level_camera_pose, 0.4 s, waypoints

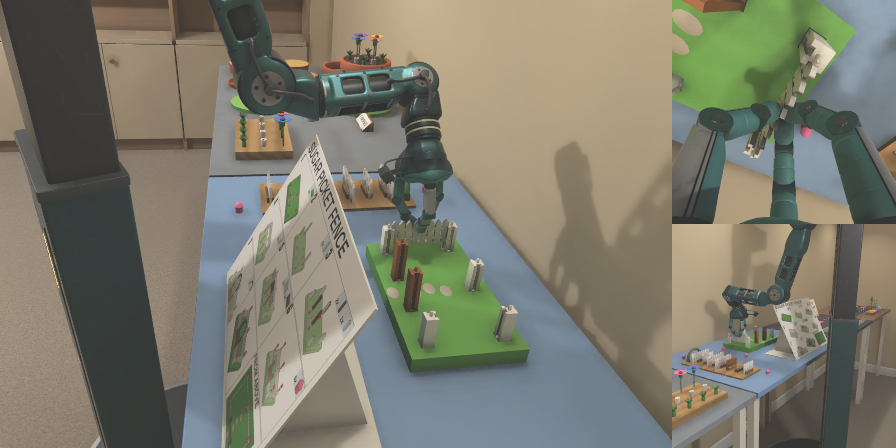R 176 473 815, 6 100 -4, -16 4 99, 1, tips 0 -12 151, 6 4 151, -7 4 150. Base. Camera 559, 3 51 86, 100 -5 0
R544618454506600496484504599001t500500500i500500500m500500500 B500500500

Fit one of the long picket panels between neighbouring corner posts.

R544622454506600496484504599000t500516491i490486491m507489493
